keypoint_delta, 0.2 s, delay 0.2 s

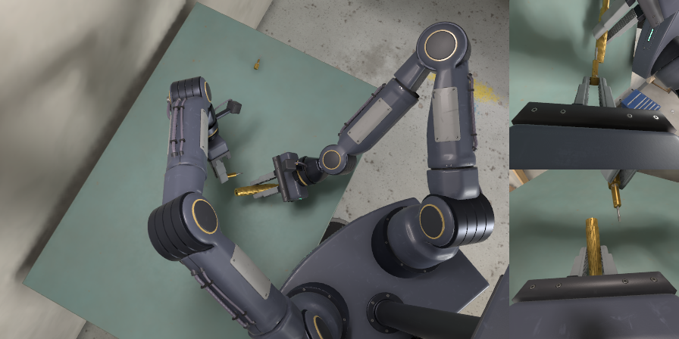R 8 1144 214, -80 56 -19, -23 0 97, 22. L -80 1071 234, 23 79 -57, 50 -59 -63, 15. Base. Camera 1212, 0 97 22, 100 0 0

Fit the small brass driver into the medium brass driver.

R500499500495501521505501478 L471524472494485485511471464 B500500500
